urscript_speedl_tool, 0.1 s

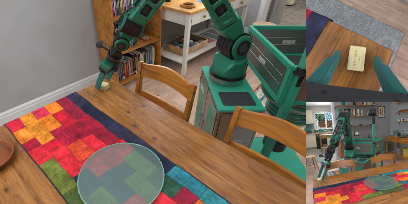R -253 612 1005, -43 88 21, 43 0 90, 80. Camera 649, 0 59 81, 100 0 0

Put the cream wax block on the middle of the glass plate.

speedl(in_tool([0.002, -0.006, 0.041, 0.00, 0.00, 0.00]), a=5)
rq_move(176)
